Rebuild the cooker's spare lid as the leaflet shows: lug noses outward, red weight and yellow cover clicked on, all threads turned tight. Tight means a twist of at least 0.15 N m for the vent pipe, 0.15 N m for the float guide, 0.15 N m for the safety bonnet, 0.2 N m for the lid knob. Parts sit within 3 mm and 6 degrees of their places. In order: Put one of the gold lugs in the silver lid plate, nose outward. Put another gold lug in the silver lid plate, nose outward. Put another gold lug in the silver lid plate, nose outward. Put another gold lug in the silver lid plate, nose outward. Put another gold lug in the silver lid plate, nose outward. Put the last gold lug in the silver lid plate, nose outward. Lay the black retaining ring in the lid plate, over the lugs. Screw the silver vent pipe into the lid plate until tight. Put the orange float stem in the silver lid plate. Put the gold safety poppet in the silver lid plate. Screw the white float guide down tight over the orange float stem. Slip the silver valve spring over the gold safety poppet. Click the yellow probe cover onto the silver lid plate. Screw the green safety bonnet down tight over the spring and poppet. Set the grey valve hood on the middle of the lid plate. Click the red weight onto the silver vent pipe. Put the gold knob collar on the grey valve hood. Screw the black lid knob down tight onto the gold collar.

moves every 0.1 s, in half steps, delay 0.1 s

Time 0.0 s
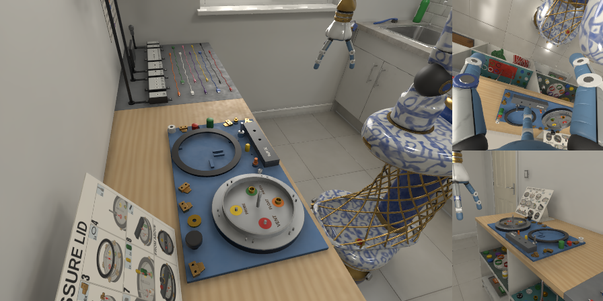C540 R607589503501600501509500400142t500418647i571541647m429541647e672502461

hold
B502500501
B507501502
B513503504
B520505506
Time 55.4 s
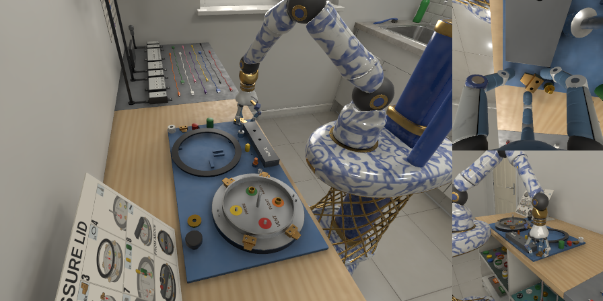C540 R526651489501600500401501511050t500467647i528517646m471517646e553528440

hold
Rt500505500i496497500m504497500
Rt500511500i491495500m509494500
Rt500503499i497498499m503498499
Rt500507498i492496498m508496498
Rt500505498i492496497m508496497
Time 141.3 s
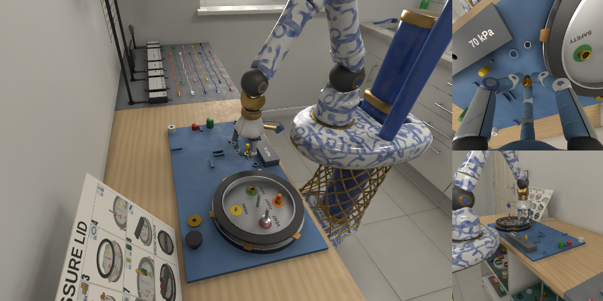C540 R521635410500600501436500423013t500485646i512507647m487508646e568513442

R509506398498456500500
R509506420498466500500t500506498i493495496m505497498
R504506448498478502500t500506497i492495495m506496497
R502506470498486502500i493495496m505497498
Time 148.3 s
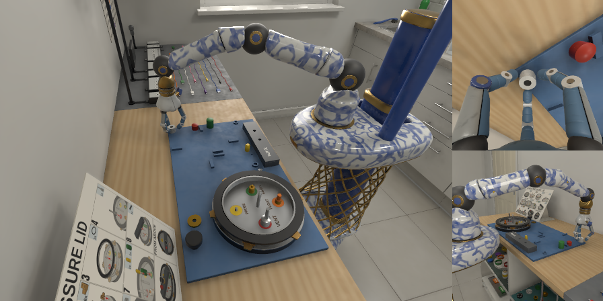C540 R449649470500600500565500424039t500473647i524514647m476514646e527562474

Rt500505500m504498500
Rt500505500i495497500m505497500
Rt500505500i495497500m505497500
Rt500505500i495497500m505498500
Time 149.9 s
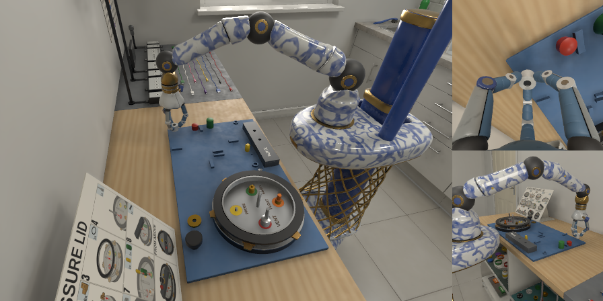C540 R453643466500600500572500430024t500480646i517510647m482510646e530553474

R582482418500442500500
R590482411500438498500
R592482407500436498500
R590482407500436498500
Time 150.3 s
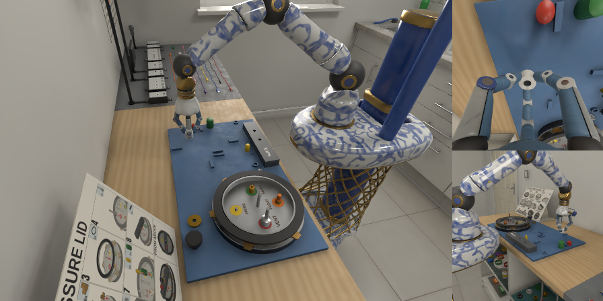C540 R472639447499600500595501470024t500480646i517510647m482510646e538537472

R592484407500436498500
R592486407500436498500
R590486407500436498500
R590486407500436498500
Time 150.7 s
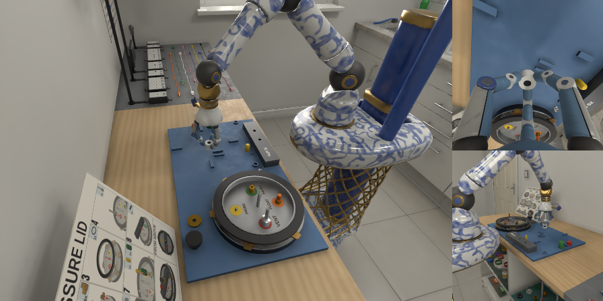C540 R491635427499600501599501517024t500480646i517510647m482510646e546527467

R590488407498436498500
R592490407498436498500
R592490407500436498500
R590490407500438498500
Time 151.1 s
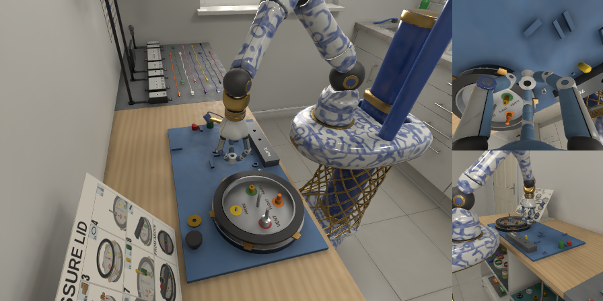C540 R511633407499600500580500561024t500480646i517510647m482510646e550522460

R590492409498438498500
R590494411498438498500e490514468
R587496414500440498500e480522468
R575498424500448500500e473530471
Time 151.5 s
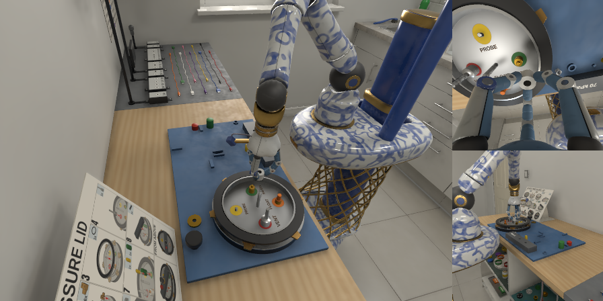C540 R531631387500600501544500590024t500480646i517510647m482510646e551523452

R560498438498458500500e476528473
R540500459498470498500
R525502476498482498500
R510502488498492500500
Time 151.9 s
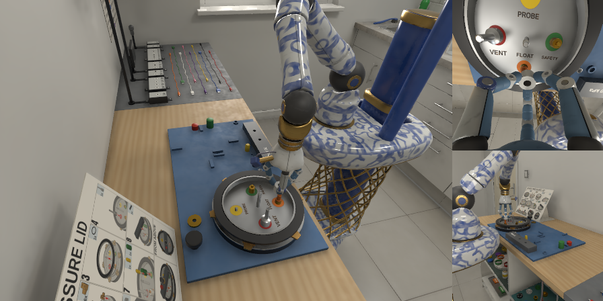C540 R542631375500600500516500599024t500480646i517510647m482510646e547528446

hold
hold
R500500502
Rm514490492
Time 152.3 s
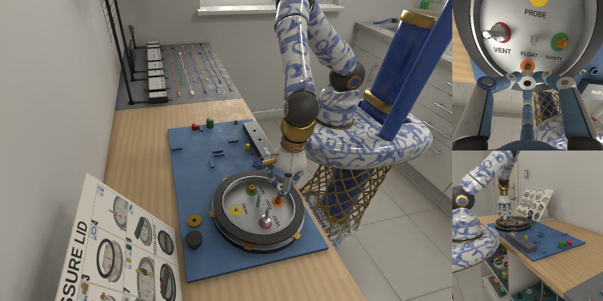C540 R543632374500600500514500599024t500480646i517510647m482510646e547528445

R498504500
R496510497
R496518497
R498526500
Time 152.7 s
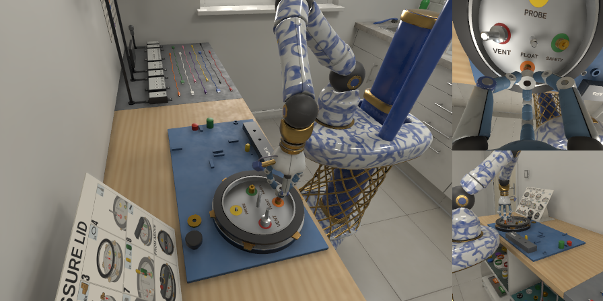C540 R542633374500600500514500599024t500480646i517510647m482510646e546529444

R500530500
R500530500
R500522500
R500514502
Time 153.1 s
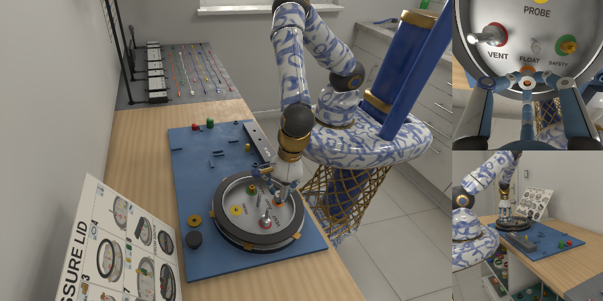C540 R542640374500600500514500599024t500480646i517510646m482510646e544532442

R500510500
R500510500500508500500
R500506500500548500500
R500504500500590500500
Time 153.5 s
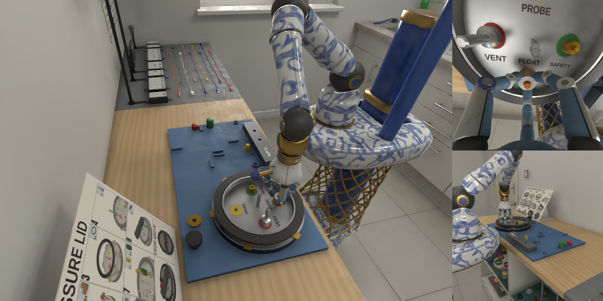C540 R542642374500600500521500598024t500480646i516510646m482510646e543533441

R500502500500610500500
R500502500500616500500
R500502500500616500500
R500502500500616500500
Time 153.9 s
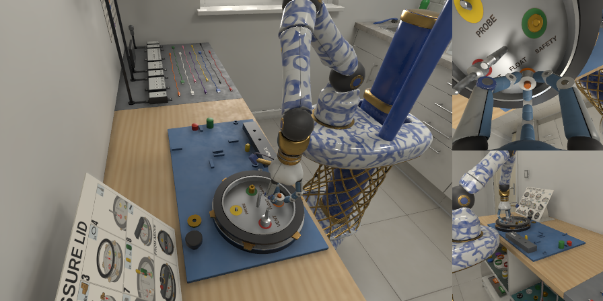C540 R542642374500600500579500562024t500480646i517510646m482510646e549528437

R498502500500616498500
R498502500500616498500
R498502500500616498500
R498502500500616500500
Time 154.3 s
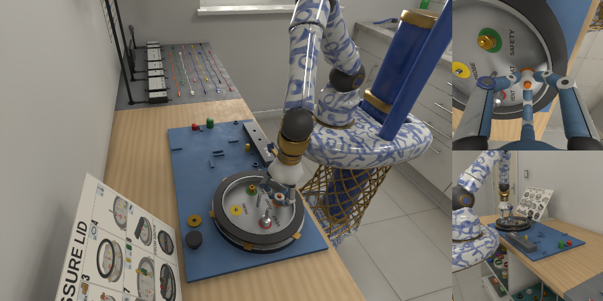C540 R543642374500600500596500471024t500480646i517509646m482510646e556524433

R498502500500616500500
R498502500500616500500
R498502500500616500500m512489493
R498502500500616498500
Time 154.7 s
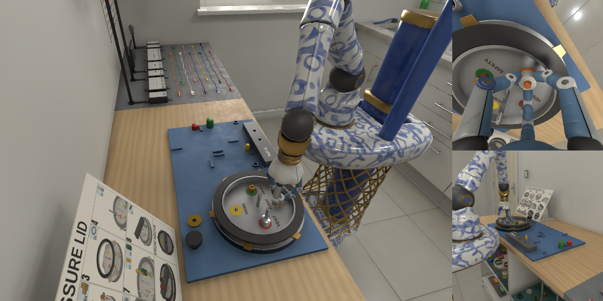C540 R543642374500600500550500413024t500480646i517509646m483511646e563521428

R498502500500616498500
R498502500500616500500
R498502500500614500500
R498502502500616500500
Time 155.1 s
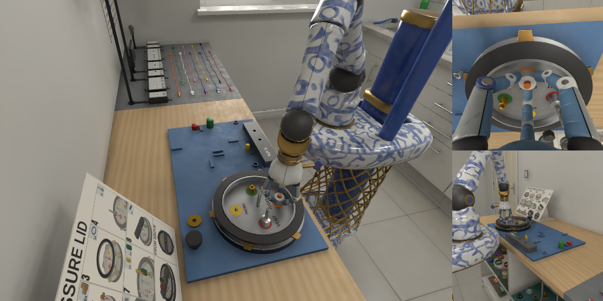C540 R543642374500600500468500405024t500480646i517509646m482510646e569520424

R498502502500616500500
R498502502500616500500
R498502502500616500500
R498502500500616500500
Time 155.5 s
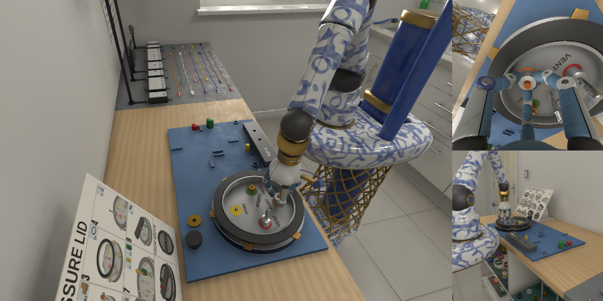C540 R542642374500600500404500472024t500480646i517509646m482510646e575519419

R498502500500616500500
R500502502500616500500i485494492
R500502502500616500500
R500502500500616500500
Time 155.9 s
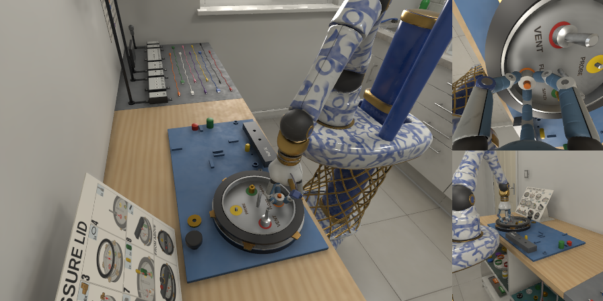C540 R542642374500600500416500555024t500480646i517509646m482509646e580520415

R500502500500614500500
R500502500500614500500
R500502500500616498500
R500502500500616498500i486492493
